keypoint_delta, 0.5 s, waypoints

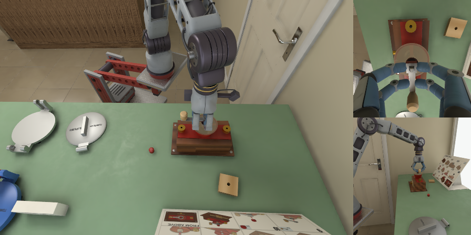R 59 446 305, -1 100 1, -5 1 -100, 15, tips 18 -16 130, 18 15 130, -18 12 128, -18 -13 128. Camera 593, -3 81 58, 100 4 0

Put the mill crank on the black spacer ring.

R499500500502501510501501490t500494500i500507500m500506500r500494500
